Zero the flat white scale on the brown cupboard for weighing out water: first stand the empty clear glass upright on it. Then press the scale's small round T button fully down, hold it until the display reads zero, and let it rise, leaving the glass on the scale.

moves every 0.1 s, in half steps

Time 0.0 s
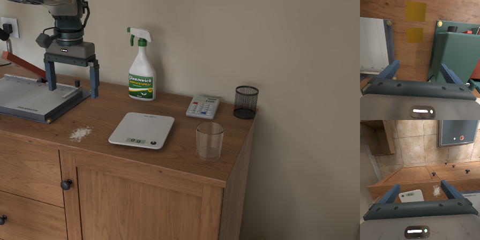C526 R436604496500600500406500533110e443518411 L286625633500600500406500533110e256591550

R497496494 L499498499
R503496497501502499500
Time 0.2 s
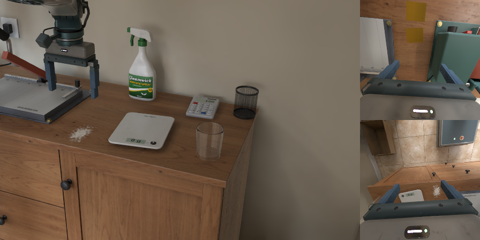C526 R436604496500600500406500533110e443518411 L286625633500600500406500533110e256591550

R514500501503504497500e498522489
R534504507507510493500e498522491
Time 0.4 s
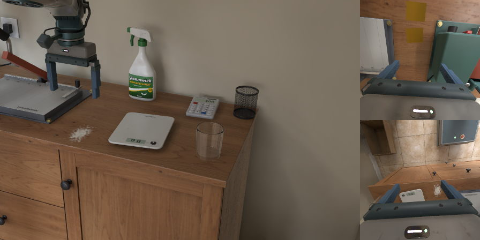C526 R437604496501600501406501535110e443519410 L286625633500600500406500533110e256591550

R556510514513516488500e499518496
R580514520518522484500e497516497
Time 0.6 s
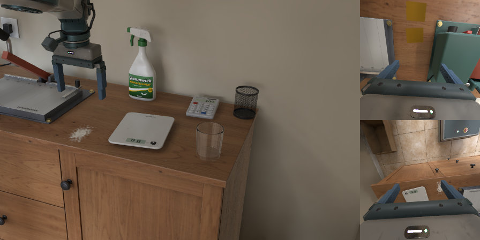C526 R442605498504600504408502539110e443521410 L286625633500600500406500533110e256591550

R599518524521526481500e492552483
R609520526524530479500e487602477 L496498498
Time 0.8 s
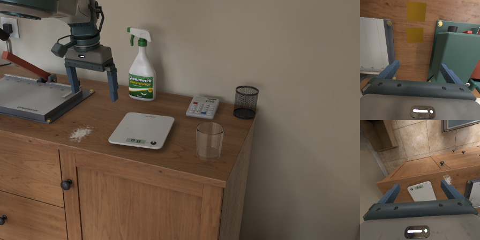C526 R451607500510599510411504546110e442524409 L286625633500600500406500533110e256591550

R613520527524532479500
R613520527525532477500
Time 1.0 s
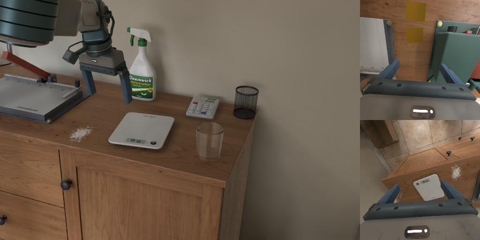C526 R460609503517597515416506554110e441533406 L286625633500600500406500533110e256591550

R612522529525532477500
R612520529524532476500
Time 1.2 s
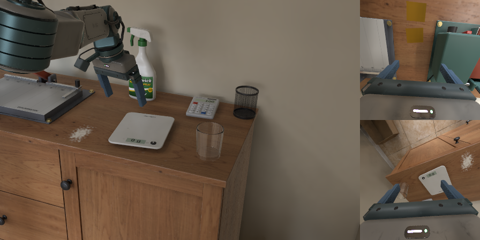C526 R470611505524595520422507562110e439543406 L286625633500600500406500533110e256591550

R612520531524532476500
R613520530524532476500
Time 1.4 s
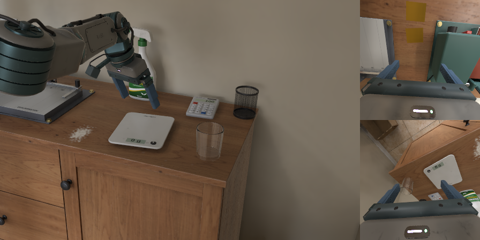C526 R479613507532592523428508569110e437552407 L286625633500600500406500533110e256591550

R613520530525532477500
R613520530525530477500
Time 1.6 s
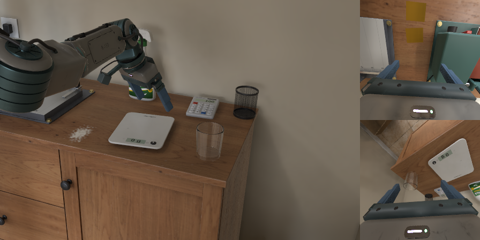C526 R489615510540588526436507576110e435560410 L286625633500600500406500533110e256591550

R613518530524530476500
R613522530524530476500
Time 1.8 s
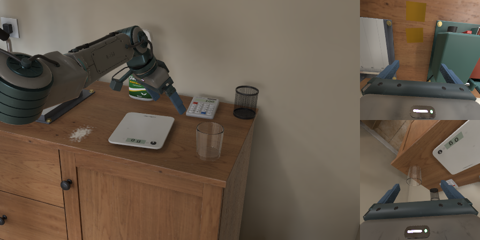C526 R499617512548583528443505582110e433567414 L286625633500600500406500533110e256591550

R616526530524532476500
R607532530522528480500
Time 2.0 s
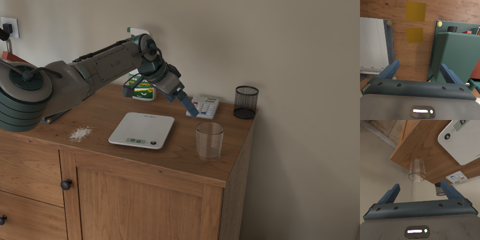C526 R509619514555578529450503587110e430574420 L286625633500600500406500533110e256591550

R592538527519524483500
R567536520512516486500
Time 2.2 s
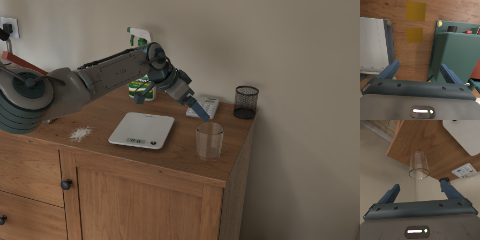C526 R516623517560574529456501590110e428579427 L286625633500600500406500533110e256591550

R542532514508510490500
R521520508
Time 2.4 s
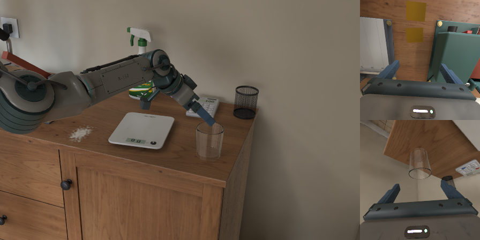C526 R520626518563573528459500591110e427582431 L286625633500600500406500533110e256591550

hold
hold
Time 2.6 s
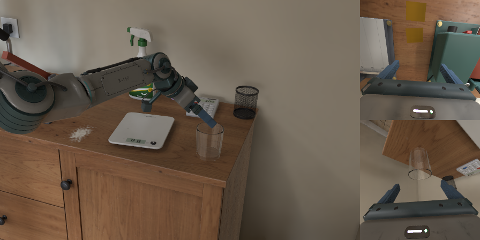C526 R521627518563572529459500591110e426583433 L286625633500600500406500533110e256591550

hold
R497496500
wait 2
R496492498
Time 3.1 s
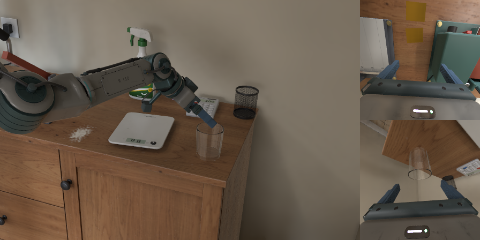C526 R521627518563572529459500591110e426583434 L286625633500600500406500533110e256591550

hold
hold
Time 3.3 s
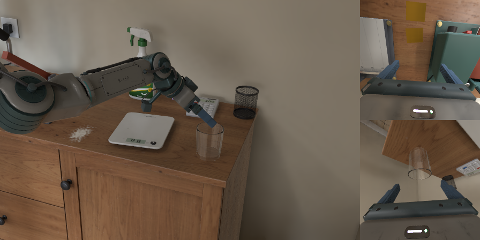C526 R521627518563572529459500591110e426583433 L286625633500600500406500533110e256591550

R497494497
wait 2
R500502500
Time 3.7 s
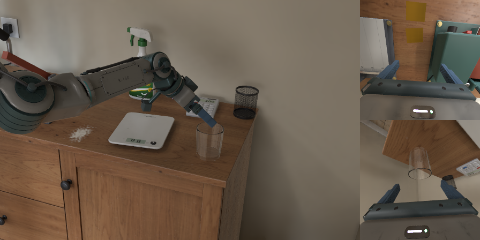C526 R521626518563572529459500591110e426583433 L286625633500600500406500533110e256591550

R506512503
R515532508
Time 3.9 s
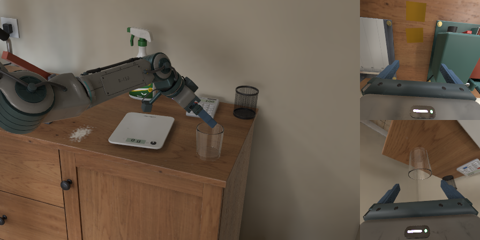C526 R521627518563572529459500591110e426583434 L286625633500600500406500533110e256591550

R525550513
R533566516
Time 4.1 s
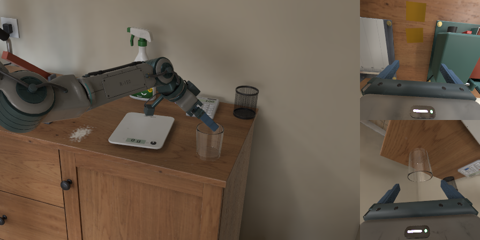C526 R523631519563572529459500591110e425584438 L286625633500600500406500533110e256591550

R536572519
R533568516
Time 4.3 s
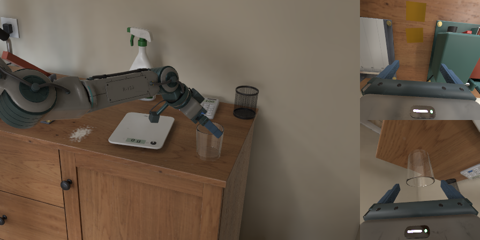C526 R527637521563572529459500591110e424585445 L286625633500600500406500533110e256591550

R526558514
R517542509
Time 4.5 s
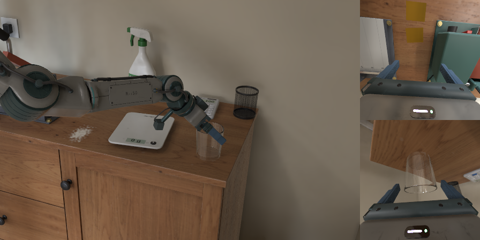C526 R529643522563572529459500591110e424585452 L286625633500600500406500533110e256591550

R511528506499500499460
R506516503500500500460
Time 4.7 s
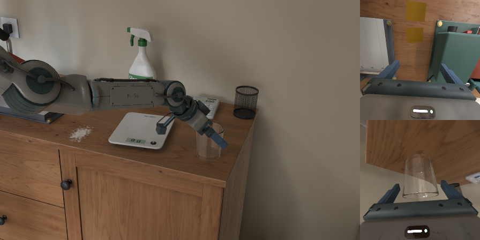C526 R531646523563572529459500591110e424584456 L286625633500600500406500533110e256591550

R503506500500500500460
hold
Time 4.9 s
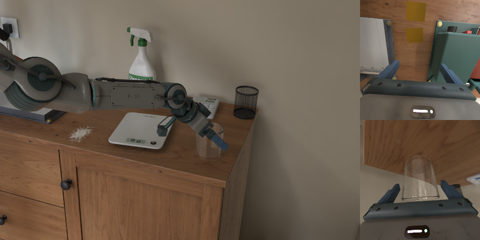C526 R531648523563572529459500591109e424583458 L286625633500600500406500533110e256591550

R499496499500500500460
R496496498500500500460
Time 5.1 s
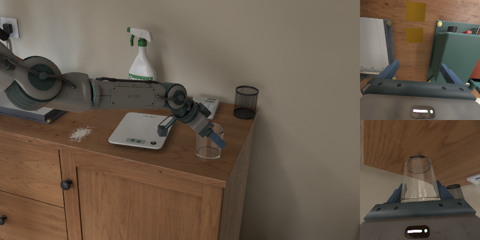C526 R531648523563572529459500591079e424583458 L286625633500600500406500533110e256591550

R497496497500500500490
R497496497500500500490
R497496497500500500490
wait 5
R496486498
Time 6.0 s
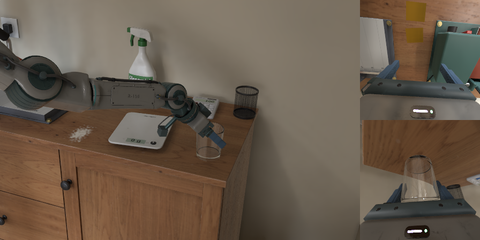C526 R531648523563572529459500591079e424583459 L286625633500600500406500533110e256591550

R496474498
R491448502
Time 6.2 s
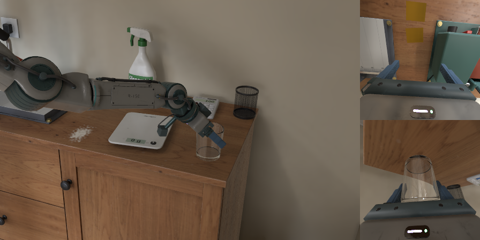C526 R531647523563572528459500591079e424583458 L286625633500600500406500533110e256591550

R484428509
R456424526501496499500
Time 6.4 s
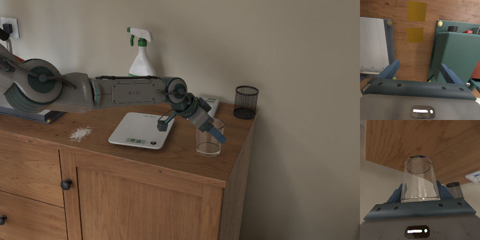C526 R531642524563572528459500591079e424584455 L286625633500600500406500533110e256591550

R425438546501494499500
R402458561500492500500
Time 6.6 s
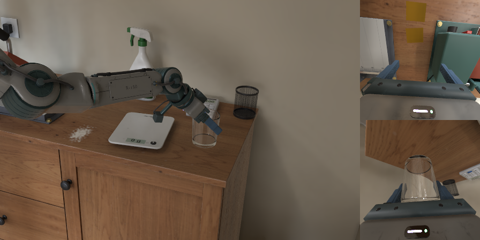C526 R526637527563572529457500591079e424585451 L286625633500600500406500533110e256591550

R392476571500492500500
R387486575500492500500
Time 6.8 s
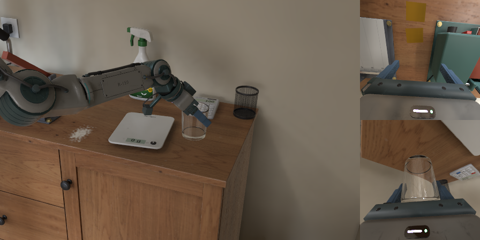C526 R518635533562572531455500590079e421588449 L286625633500600500406500533110e256591550

R387490575500492500500
R386490573500492500500
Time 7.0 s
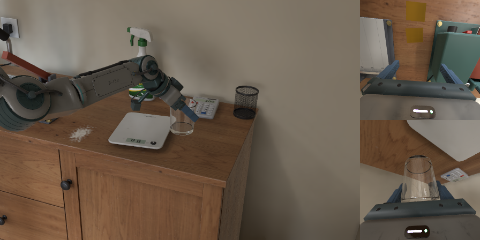C526 R509634539561572532454500589079e418592450 L286625633500600500406500533110e256591550

R386490573501492499500
R386490573501492499500
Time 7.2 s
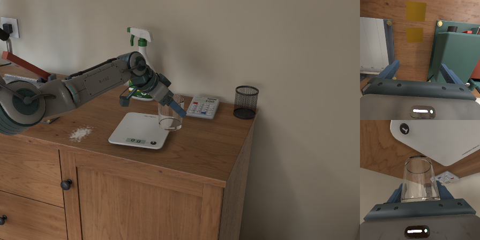C526 R500634545561572533452500588079e414595452 L286625633500600500406500533110e256591550

R387494572500492500500
R400504566500492500500
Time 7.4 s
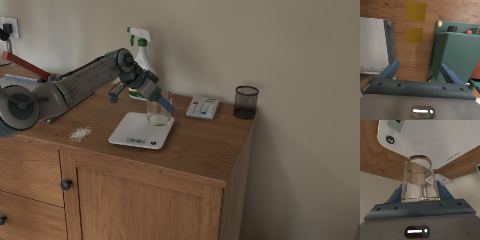C526 R491634551560572535450501586079e410599455 L286625633500600500406500533110e256591550

R415514555501492501500
R443520535
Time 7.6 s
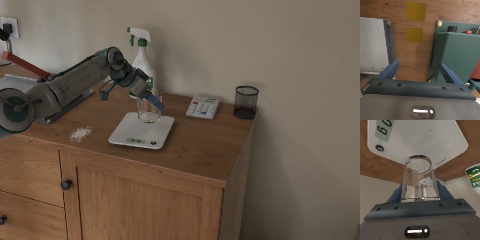C526 R484635557559572536448500585079e406601458 L286625633500600500406500533110e256591550

R466520519
R484514506
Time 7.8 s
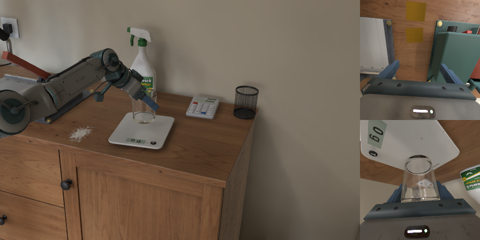C526 R480637559559572537447500585079e403603459 L286625633500600500406500533110e256591550

hold
hold
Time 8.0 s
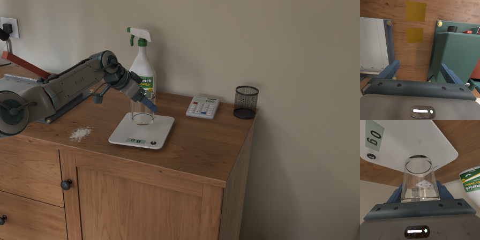C526 R480639559558572537447500585079e403603460 L286625633500600500406500533110e256591550

hold
hold
R497502500
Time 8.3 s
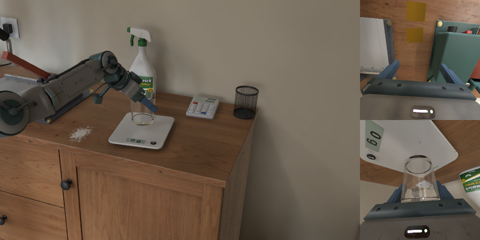C526 R480639559558572537447500585079e402603460 L286625633500600500406500533110e256591550

R499508501500500497500
R499514501
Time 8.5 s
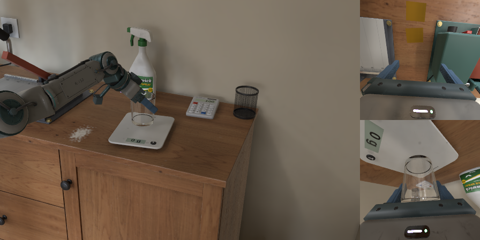C526 R480640560559572537447500585079e402603460 L286625633500600500406500533110e256591550

R499514501
R497514500
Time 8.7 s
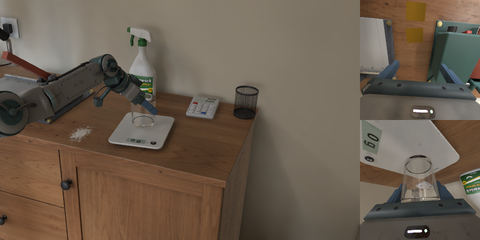C526 R480641560559572537447500585079e402604460 L286625633500600500406500533110e256591550

R499512499500502500531
hold
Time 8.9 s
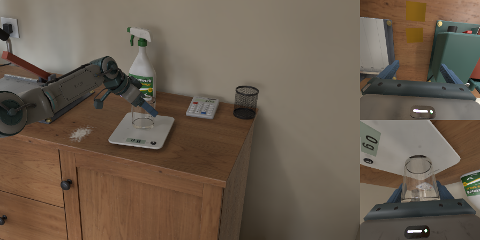C526 R480643560559572537447500585079e401604461 L286625633500600500406500533110e256591550

hold
R496500498500500500500
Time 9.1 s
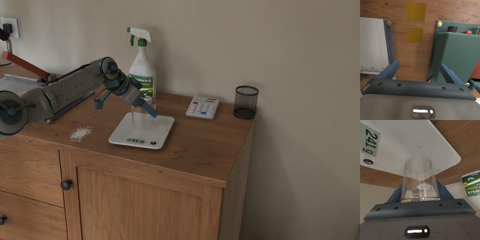C526 R480643560559572537447500585082e401604461 L286625633500600500406500533110e256591550

hold
hold
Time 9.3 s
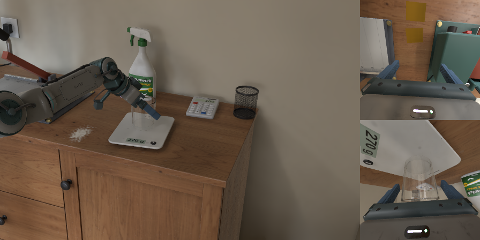C526 R480643560559572537447500585110e401604461 L286625633500600500406500533110e256591550

hold
hold
R489490494
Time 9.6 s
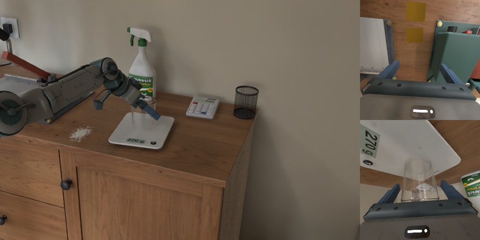C526 R480644560559572537447500585110e401604461 L286625633500600500406500533110e256591550

R479484486
R459474472
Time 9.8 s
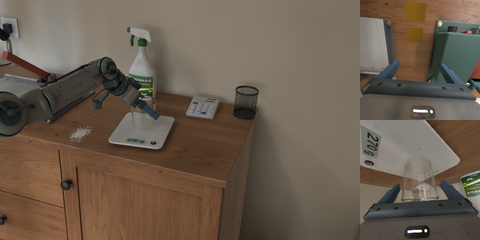C526 R479643559559572537447500585110e401604460 L286625633500600500406500533110e256591550

R440466460
R421464442
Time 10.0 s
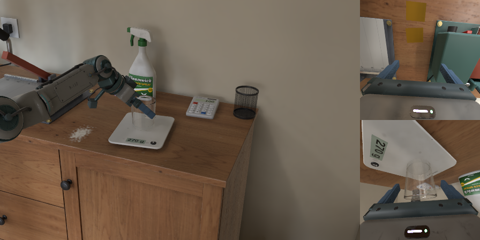C526 R475641557559572537447500585110e400606456 L286625633500600500406500533110e256591550

R416468428499500501460
R448486415495494507460
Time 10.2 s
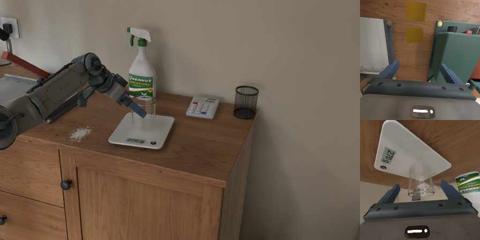C526 R468638551559572536447500585110e398608448 L286625633500600500406500533110e256591550

R493506409489490512460
R535522407486486518500
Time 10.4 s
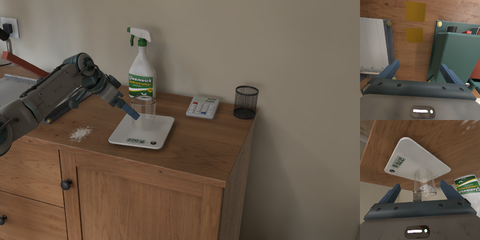C526 R465638544557574536445501584095e401607440 L286625633500600500406500533110e256591550

R556530409483486520460
R567532413485486522460
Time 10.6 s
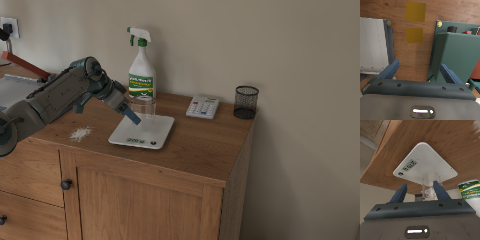C526 R469641537551579535442501581070e407603434 L286625633500600500406500533110e256591550

R571530423483486520460
R569530451485486519460
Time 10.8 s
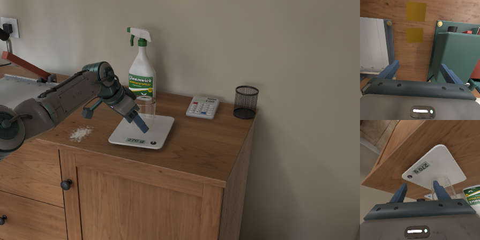C526 R475644530544583533438501579067e412598429 L286625633500600500406500533110e256591550

R567528485485486519460
R553522508489488515460
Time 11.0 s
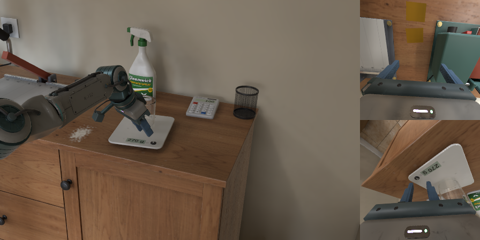C526 R481646528538587532435501576026e415595431 L286625633500600500406500533110e256591550

R537514518491492511473
R518506514
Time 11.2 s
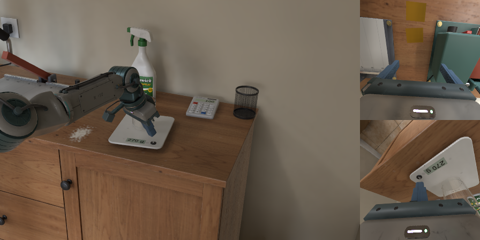C526 R485649529534589530433500574000e416595436 L286625633500600500406500533110e256591550

hold
hold
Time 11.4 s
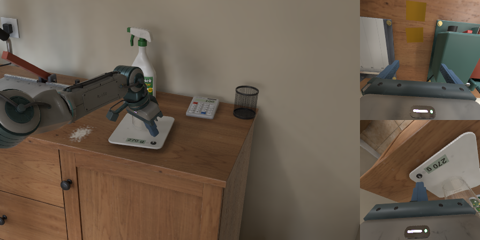C526 R486649530533590529432501574000e416594439 L286625633500600500406500533110e256591550

hold
hold
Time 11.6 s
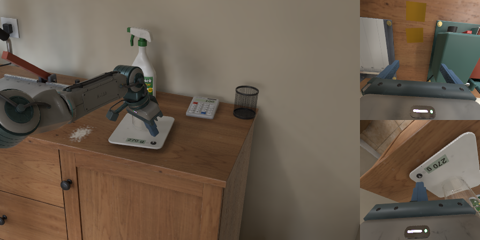C526 R486649530533590529432501574000e416594439 L286625633500600500406500533110e256591550

hold
hold
